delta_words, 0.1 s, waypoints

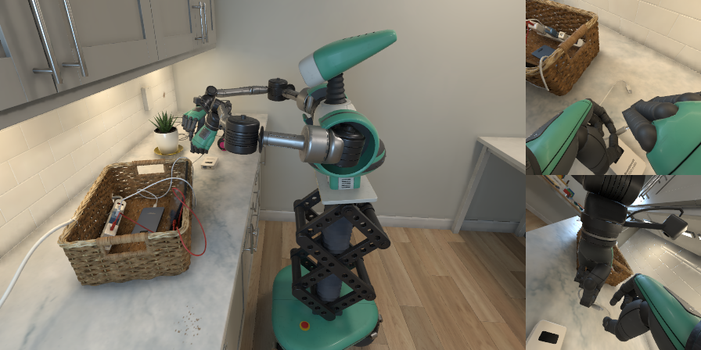R -288 439 1159, -22 93 -30, -27 -35 -89, 12, tips 15 28 124, 15 65 125, 6 43 74, -10 40 66, -21 39 60. L -262 483 1137, -19 79 58, 56 -40 73, 0, tips 17 -38 106, 19 -51 108, 7 -45 63, -10 -43 56, -22 -42 51. Base. Camera 1494, 0 47 88, 100 -1 0

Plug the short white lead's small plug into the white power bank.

R right 12 down 23 near 11 tipaway 1 tipright 1 open 1t500500500i500500500m500500499r500500499l500500500 L right 1 near 1 tipaway 0t501494497i501506497m500500500r500500500l501500501 B500500500
